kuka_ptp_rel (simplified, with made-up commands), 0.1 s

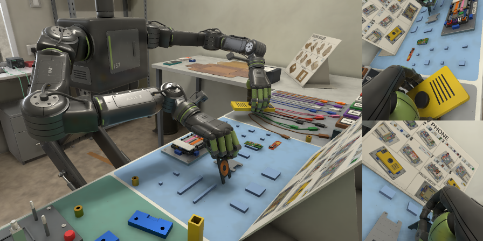R joints 63 43 -77 109 8 -76 82, 592 -192 46, 43 -9 -90, 88 -18 44, 0, tips 17 37 106, 19 51 107, 7 45 63, -11 43 56, -22 42 51. L joints 80 56 -83 90 103 -57 -30, 526 228 53, -2 -1 -100, -53 85 0, 67, tips 15 -8 124, 21 -90 125, 4 -90 126, -12 -91 122, -27 -85 109. Torso joints 327. Base. Camera 765 -709 388, -47 79 -40, 86 51 1

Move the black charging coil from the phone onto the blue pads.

R: PTP_REL {A1 -0.34, A2 0.35, A3 -1.74, A4 0.88, A5 -2.10, A6 -0.24, A7 2.29}
R: GRIP(0.3)
R: SET_thumb({thumb_x -1.0, thumb_y -3.9, thumb_z 3.0})
R: SET_index({index_x -0.9, index_y 4.0, index_z 3.0})
R: SET_middle({middle_x 0.0, middle_y 1.0, middle_z -1.0})
R: SET_ring({ring_x 0.0, ring_y 1.0, ring_z -1.0})
L: PTP_REL {A1 -0.04, A2 -0.06, A3 -0.01, A4 -0.09, A5 0.01, A6 0.02, A7 -0.05}
L: GRIP(52.9)
